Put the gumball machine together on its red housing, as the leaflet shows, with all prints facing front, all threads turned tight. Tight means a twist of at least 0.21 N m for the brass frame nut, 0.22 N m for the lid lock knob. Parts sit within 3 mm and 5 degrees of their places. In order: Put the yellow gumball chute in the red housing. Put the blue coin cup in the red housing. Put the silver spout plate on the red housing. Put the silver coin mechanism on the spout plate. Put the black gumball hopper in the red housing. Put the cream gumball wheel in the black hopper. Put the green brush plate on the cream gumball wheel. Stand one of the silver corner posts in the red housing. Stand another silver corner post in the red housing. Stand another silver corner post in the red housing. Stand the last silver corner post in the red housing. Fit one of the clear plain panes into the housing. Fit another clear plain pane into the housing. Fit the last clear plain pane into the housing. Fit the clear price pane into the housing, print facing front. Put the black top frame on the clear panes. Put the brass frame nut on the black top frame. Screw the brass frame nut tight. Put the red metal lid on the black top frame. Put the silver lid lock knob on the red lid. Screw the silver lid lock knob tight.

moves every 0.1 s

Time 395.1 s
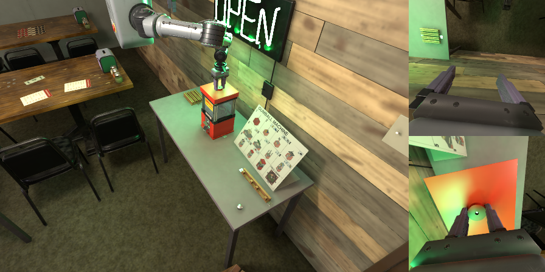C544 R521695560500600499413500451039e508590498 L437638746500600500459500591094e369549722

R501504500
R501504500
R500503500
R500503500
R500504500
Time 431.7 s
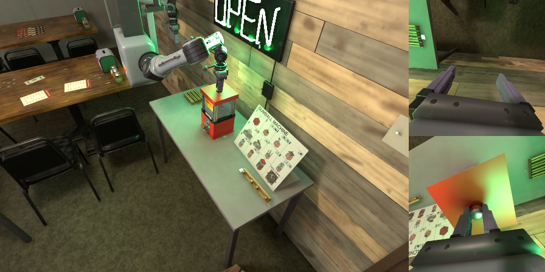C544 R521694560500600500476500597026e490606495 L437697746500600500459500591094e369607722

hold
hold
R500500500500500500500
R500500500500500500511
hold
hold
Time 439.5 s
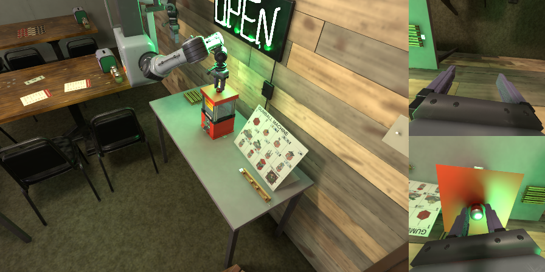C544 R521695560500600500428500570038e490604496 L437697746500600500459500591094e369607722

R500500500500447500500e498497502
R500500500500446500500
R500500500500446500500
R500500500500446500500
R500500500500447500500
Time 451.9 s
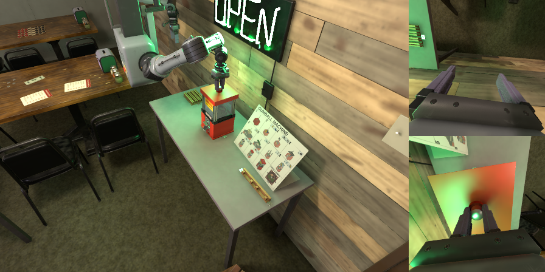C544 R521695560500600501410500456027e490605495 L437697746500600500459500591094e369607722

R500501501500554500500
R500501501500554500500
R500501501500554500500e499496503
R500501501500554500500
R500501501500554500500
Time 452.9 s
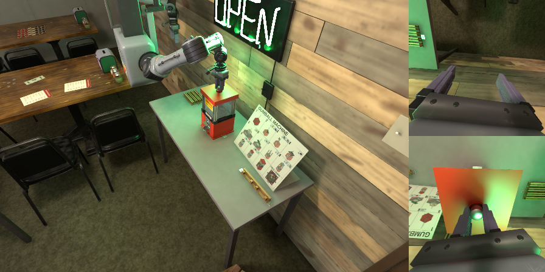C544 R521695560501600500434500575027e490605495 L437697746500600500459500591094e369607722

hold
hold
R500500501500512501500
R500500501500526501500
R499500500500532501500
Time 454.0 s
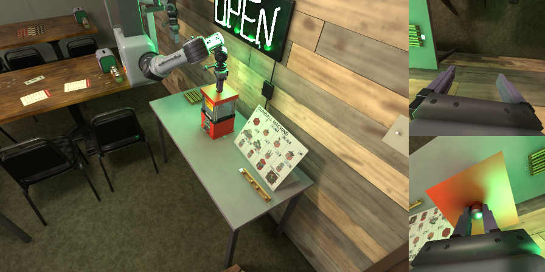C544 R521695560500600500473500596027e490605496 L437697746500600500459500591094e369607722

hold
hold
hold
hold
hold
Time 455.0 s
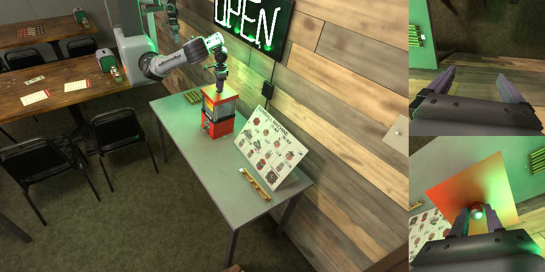C544 R521695561500600500475500597038e490605496 L437697746500600500459500591094e369607722

R500478499500499500500
R500476495500498500500e486487497
R498480488500495500510e483488492
R496483472500488500500e474489482
R495486457500482500529e464488476
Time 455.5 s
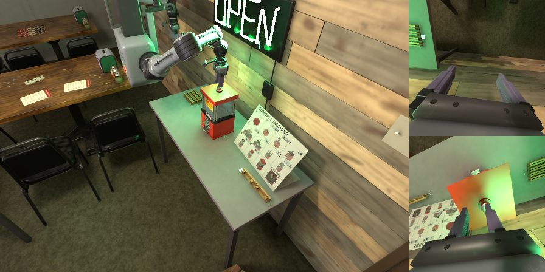C544 R520683551500600500462500592042e481599491 L437697746500600500459500591094e369607722

R493489450500476500500e457487476
R492492449500471501539e455487480
R492495449499467500500e460495480
R492497450499465500516e464498483
R493498449499464500500e465498487
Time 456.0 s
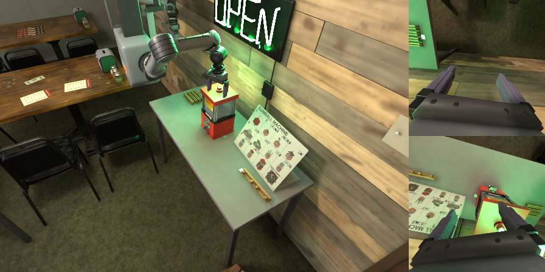C544 R516680524500600501416499555094e459596479 L437697746500600500459500591094e369607722

R495497449499465500500e468498490
R497497458499476500500e476498494
R498498471499488500500
R499499485499495500500
hold
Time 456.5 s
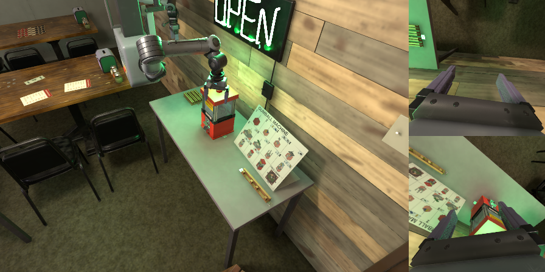C544 R514679507500600500403500526094e447595475 L437697746500600500459500591094e369607722

hold
hold
hold
hold
hold
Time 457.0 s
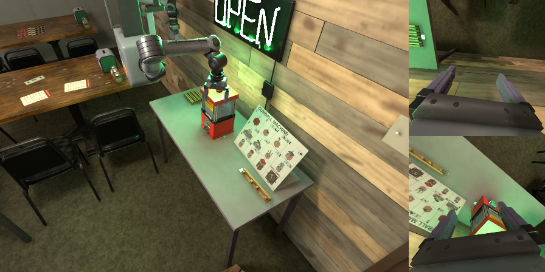C544 R514679507500600500404500526094e447595476 L437697746500600500459500591094e369607722

hold
hold
hold
hold
hold
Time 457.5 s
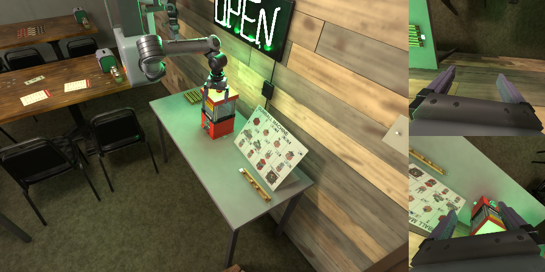C544 R514679507500600500404500526094e447595476 L437697746500600500459500591094e369607722

done
